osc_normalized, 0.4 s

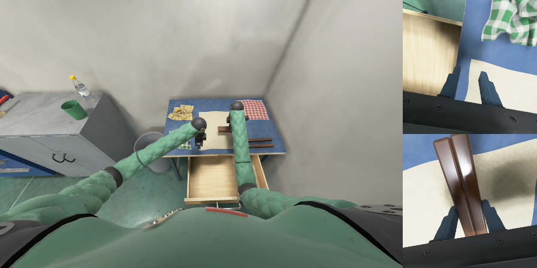R 745 -255 859, 0 0 -100, -100 4 0, 43. L 599 -11 884, 0 0 -100, 100 -4 0, 34. Base. Camera 136 -3 1655, 58 -3 -81, -5 -100 0

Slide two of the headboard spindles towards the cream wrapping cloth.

[0.028, 0.342, -0.065, 0.000, 0.000, 0.000, 0.32, 0.000, 0.002, 0.000, 0.000, 0.000, 0.000, 0.38, 0.000, 0.000, 0.000]
